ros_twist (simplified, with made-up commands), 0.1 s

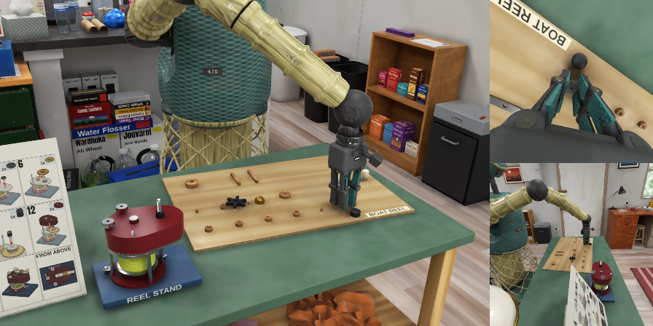R 682 332 36, 0 0 -100, 55 -84 0, 17. Camera 1755 49 631, -91 3 -42, 3 100 2

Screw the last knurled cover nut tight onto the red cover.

twist: {linear: {x: 0.028, y: -0.040, z: 0.165}, angular: {x: 0.00, y: -0.01, z: 0.59}}
gripper: {position: 0.008}
